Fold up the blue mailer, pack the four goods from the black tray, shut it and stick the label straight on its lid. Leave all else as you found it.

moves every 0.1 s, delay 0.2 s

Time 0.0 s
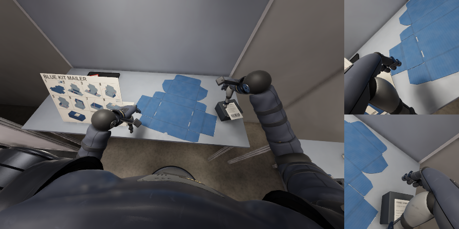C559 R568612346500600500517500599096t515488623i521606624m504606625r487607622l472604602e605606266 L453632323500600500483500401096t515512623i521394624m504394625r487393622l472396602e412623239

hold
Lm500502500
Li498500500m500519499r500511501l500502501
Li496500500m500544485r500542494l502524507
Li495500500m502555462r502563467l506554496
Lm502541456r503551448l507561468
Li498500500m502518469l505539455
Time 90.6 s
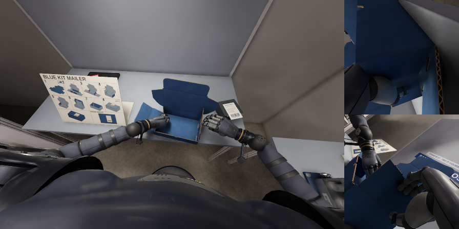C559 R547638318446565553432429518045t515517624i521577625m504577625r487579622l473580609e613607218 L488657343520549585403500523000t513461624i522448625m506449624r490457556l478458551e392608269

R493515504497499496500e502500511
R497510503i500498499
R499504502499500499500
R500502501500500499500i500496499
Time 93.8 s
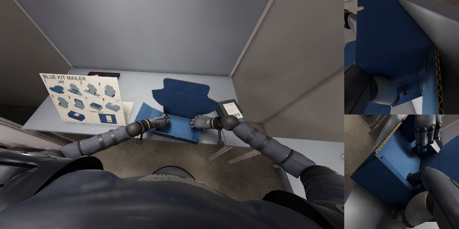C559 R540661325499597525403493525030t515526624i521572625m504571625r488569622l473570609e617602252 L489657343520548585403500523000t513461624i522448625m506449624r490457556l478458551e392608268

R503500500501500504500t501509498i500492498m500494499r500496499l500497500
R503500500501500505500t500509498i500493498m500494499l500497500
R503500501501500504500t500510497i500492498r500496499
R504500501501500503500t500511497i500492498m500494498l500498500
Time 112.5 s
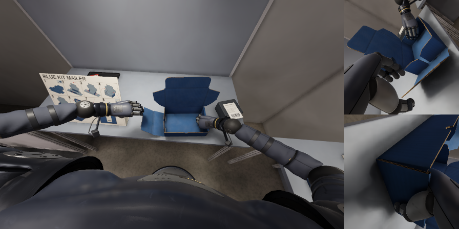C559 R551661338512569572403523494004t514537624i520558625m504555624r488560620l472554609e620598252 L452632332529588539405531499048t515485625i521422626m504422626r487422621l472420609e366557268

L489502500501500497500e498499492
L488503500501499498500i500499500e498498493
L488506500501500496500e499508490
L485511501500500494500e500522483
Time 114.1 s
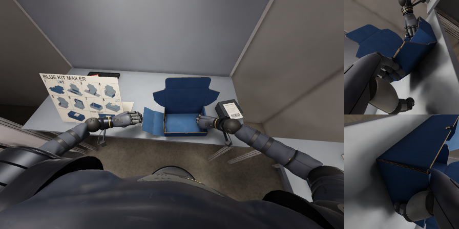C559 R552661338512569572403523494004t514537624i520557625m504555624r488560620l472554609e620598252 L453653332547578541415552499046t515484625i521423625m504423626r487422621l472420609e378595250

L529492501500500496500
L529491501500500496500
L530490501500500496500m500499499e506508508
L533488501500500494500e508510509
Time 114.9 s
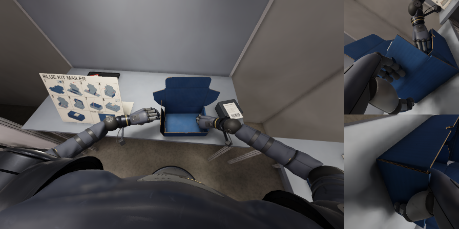C559 R552661338512569572403523494004t514537624i520557625m504555624r488560620l472554609e620598252 L478645332557572540422562499046t515484625i521424625m504422625r487422621l472420609e384602255

L522504501496503501500
L519507501496503504500i501491502
L516509501496503508500i502491502e498489530
L512508500496503513500i502494501e492476540
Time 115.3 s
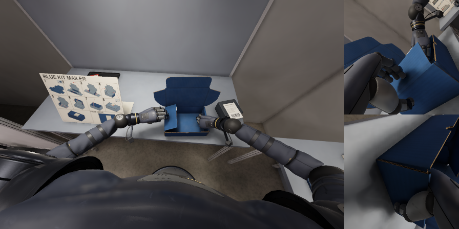C559 R552661339512569572403524494005t514537624i520557624m504555624r488560620l472554609e620598252 L489645332560573534423563499045t515484625i520426625m504422626r487422621l472420609e389606262

L508506500496503517500e491467547
Rt497523490 L505503500495502518500i501500500
L504503500495502517500i500502500
L504505501495502516500i500503499
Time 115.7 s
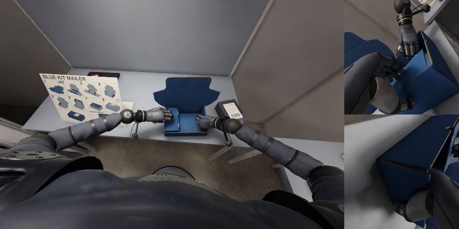C559 R552661339512569572403524494004t513537624i520557624m504555624r488560620l472554609e620598252 L494649332545585527412547500049t515484625i522418626m504422626r487422621l472420609e387598278

L503505501496501512500
L501503501498500506500i500503499
hold
hold
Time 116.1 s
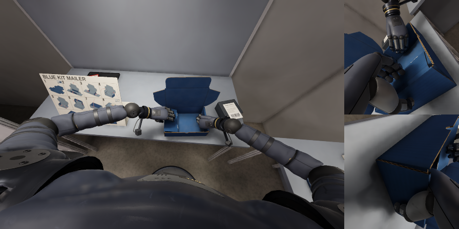C559 R552661338512569572403523494004t513537624i520557624m504555624r488560620l472554609e620598252 L494650332528594521404528500048t515484625i522421625m504422626r487422621l472420609e388590291

Li500502500
L500502501t500496500i499500500m500504500r500503500l500503500
L501507504502499503500t500495500m500506500r500505500l500504500
L502514508503499506500t500495499m500501499r500505500l500504500
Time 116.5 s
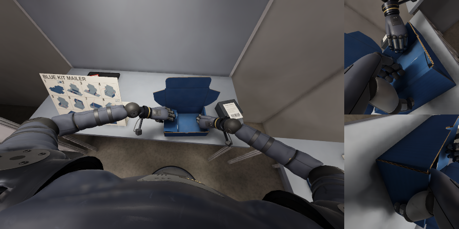C559 R552661339512569572403523494004t513537624i520557624m504555624r488560620l472554609e620598252 L494650332527594521404528499047t515484625i521421625m504422626r487422621l472420609e389591291

L502518511502499509500t500499499m500501499r500504500l500504500
L501520512501499511500t500493499i500504500m500502499
L499519511500500512500
L498516509500500511500
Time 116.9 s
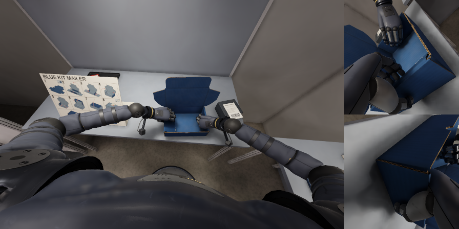C559 R552661339512569572403523494004t513537624i520557624m504555624r488560620l472554609e620598252 L494657336515596524401516499042t516480624i521422625m504424625r487428621l472426609e394595294

L498510505t500495499i500504500m500504500r500502500l500502500
L498504502t500494499i500505500m500505500
L497501500500500498500t500494499r500502500l500502500
L497500500500500496500t500493499i500505499m500505499r500502500l500502500
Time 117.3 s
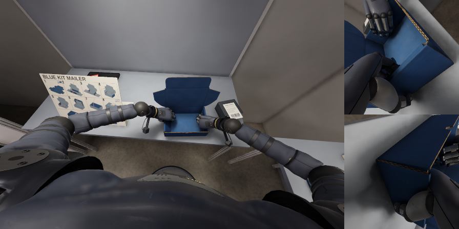C559 R552661338512569572403523494004t513537624i520557624m504555624r488560620l472554609e620598252 L493661338506597524400507499032t516474623i521426625m504428625r487430621l472428609e397596295

L496500500500500495500t500492499i500506499m500506499r500503500l500503500
L496500501500500495500t501492499i500507499m500506499
L497500501500500495500t501491498i500506499m500506499r500503500l500503500
L497500501500500496500t501490497i500507498m500507498l501503500
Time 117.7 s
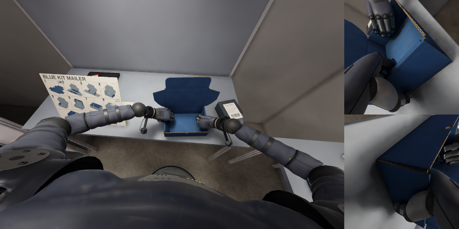C559 R552661338512569572403523494004t513537624i520557624m504555624r488560620l472554609e620598252 L492661338512596524401512499025t516470623i521430625m504431625r487432622l472430609e395595294

L496500501500500496500t501489497i500508498m500508498r500503499
L496500502t501489497i500509498r500504499
Lt501488496m500509497
Lt501487496i499510498m500510497l500501500
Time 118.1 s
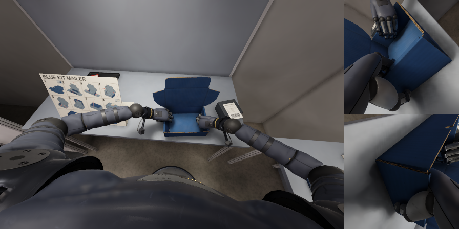C559 R551661339512569572403523493005t513537624i520557624m504555624r488560620l472554609e620598252 L491661338518595524402518499022t516468623i521430625m504431625r487432622l473433609e393594293

Lt501486496i499511498
L498500501500499499500t501485495i499512497r501505499
Lt501483495i500513497m500511497l500501500
Lt501482494m500511496
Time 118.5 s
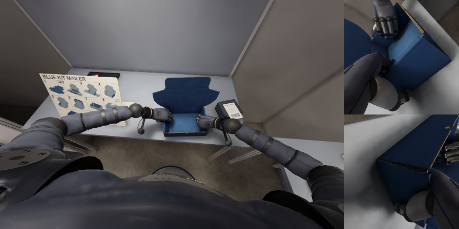C559 R551661339512569572403523494005t513537624i520557624m504555624r488560620l472554609e619598252 L491661338518595524402519500022t516468623i521431625m504431626r487432622l473434609e393594293

Lt502481494i500514497m500512496r500505498l500502500
Lt502479493i499514496r500506498
L499500501500500499500t502478492i499514496m501512496l500502499
L499499501500500497500t502477492i500514496l501503499
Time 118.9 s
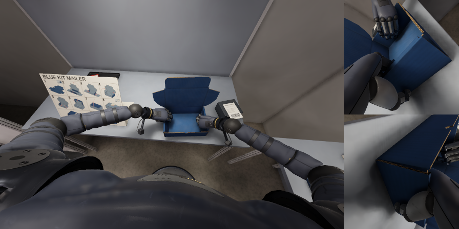C559 R551661339512569572403523494005t513537624i520557624m504555624r488560620l472554609e620598252 L491661338518595524402519499017t516466623i521434625m504434625r488434621l472435609e393594293

Lt502477491i500513496m501511496
L500499501500499498500t502476490i500513496m500511496r500504499
Lt502475489i499512496l500502500
Lt502474489i499512496m500510496
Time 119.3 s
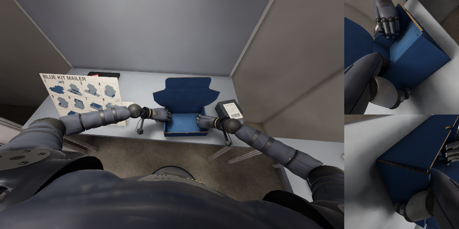C559 R552661339512569572403523494005t513537624i520557624m504555624r488560620l472554609e620598252 L490661338521595524402522499011t516464623i521438624m505438625r488436621l473436609e392593292

Lt503474488i499511496r501503499l500502500
Lt503473488i500511496m501509497r501503499l501503499
Lt504473487i500511496m501509496r500503499l501504499
Lt504472486m500510496
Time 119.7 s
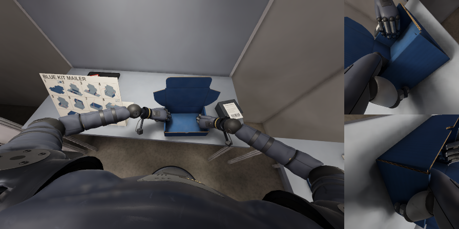C559 R552661339512569572403523494005t513537624i520557624m504555624r488560620l472554609e620598252 L490661338521595524402522499004t515461622i520442623m504441624r488439620l472436609e392593292

Lt504471485i499512495
L503500499504500502500t503476489i499509497m500508497l500502500
L504501498510499505500t502483494i500505499m501506498r500501500
L504501496515498507500t501491497i500501500m501504499l501502500
L504501496517498507500t501494498i501500500m500503499
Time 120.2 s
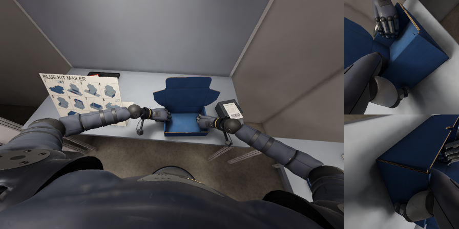C559 R552661338512569572403523494005t513537624i520557624m504555624r488560620l472554609e620598251 L490661338519594528402519500004t515461623i520442624m504442624r487439620l473437609e392593292

L504501497518498508500t500495498i500499500
L504502497518498509500t500496499i500499500r500499501l499499500
L504502497518498509500t500497499i500499500l499499500
L503502497518498508500m500501499
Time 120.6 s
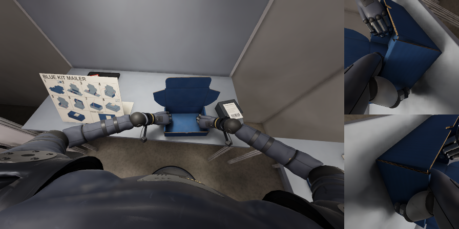C559 R552661339512569572403523494005t513537624i520557624m504555624r488560620l472554609e620598252 L491662338507586551400508501006t515463623i521441624m504442625r487440620l474439609e393601284

Rt498522491 L502504497517498507500t500496499
L501508497516499504500t499496499i500499500m500499500
L500511497513500502500t499494499
L498514497509501502500
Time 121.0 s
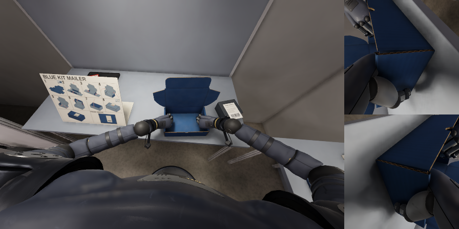C559 R552661339512568572403523494005t513537624i520557624m504555624r488560620l472554609e620598252 L491661338497571570400498499009t517466624i521440624m504443624r487439621l473438609e397611273

L497516499t499492498
hold
L496515499
hold
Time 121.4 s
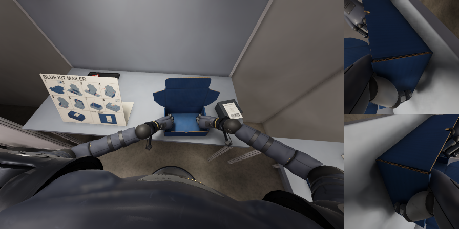C559 R552661339512569572403523494005t513537624i520557624m504555624r488560620l472554609e619598252 L492661338496569573400496498013t516469625i521440624m504442624r487439621l473438609e399613271

hold
hold
Li500499501
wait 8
R502504500502500499500t499521491i500486494 L496513500507501500500
R500505499503502500500t499510497i501493498m500498499 L495508500505501499500t500494498i500499500m500498501r500498500l500498500
R499504499503504501500t500499500i501500500m500501500 L495502500503501499500t500502499i500494500m500492501r500493501l500493501
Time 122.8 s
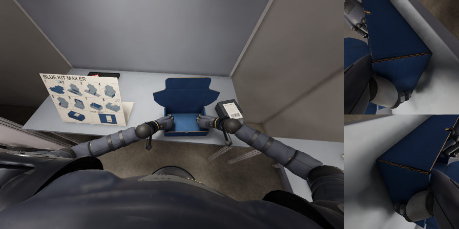C559 R552661339512569572403523494005t513537624i520557624m504555624r488560620l472554609e619598252 L492661337496569572400496498013t515469625i521439625m504442624r487439621l473438609e399613271

R499502498502503503500t500498500i500502500m500502500r500502500l500502500 L496499501502501499500t500510500i500489501m500486501r500489500l500488501
R501500499501502505500t500497500i499503500m500503500r500503500l500504500 L497497501t500512500i500489500m500486500r500489500l500489500
R502495500500502506500t500497500i499504500m500503500r500505500l500505500 L499493501502501499500t500510500l500492499
R502488501499501507500t500491500i500509500m500509500r500510501l500511500 L501487500499501499500
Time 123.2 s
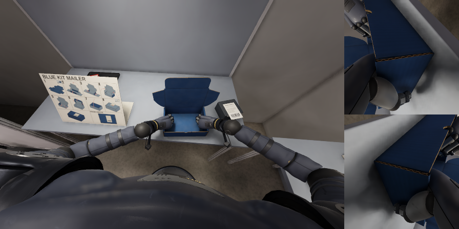C559 R551661338512569571402519498009t513534624i520559625m504557624r488561620l472555609e619600250 L491660337496571570400496498027t515473624i521431626m504432625r487430622l473428610e398612271

R501476501495501508500t501485500i501514501m500515501r500515501l500514501 L501476501495500499500m500499500
R502466501490501508500t501488500i501510501r500510501 L500467502491500498500
R501461499487500509500t501493500i501506500r500504501l500510500 L500461500487500496500
R503460496485500509500t501498500m500503500l500507499 L497460496485501494500
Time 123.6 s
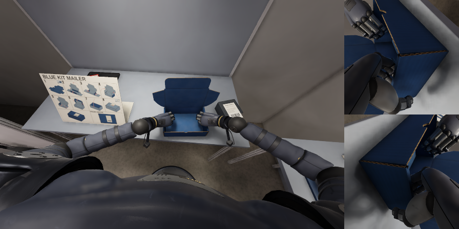C559 R551651338504576565400507499036t514521624i520572626m504571625r488575621l473570610e624592252 L491651337497576565400498498040t515480624i521426625m504425625r487425622l473423609e395607277

R515463492485500508500 L485462491484501493500
R527466490485499507500 L472466488485501493500
R539471488485499507500 L461472486486501494500
R545477487487499506500 L456478485487501495500
